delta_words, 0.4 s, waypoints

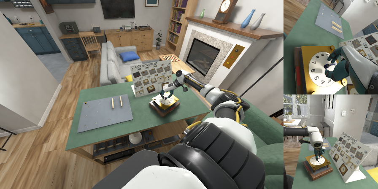R 203 589 540, 0 100 0, -100 0 8, 30, tips 14 24 124, 23 69 125, 6 69 125, -10 40 66, -21 39 59. Base. Head -35 46. Camera 698, 0 72 69, 100 0 0

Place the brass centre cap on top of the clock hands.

R left 25 up 29 away 6 tipnear 6 cw 16 tipright 3 open 1t500500500i500501500m500501500r500500500l500500500 B500500500
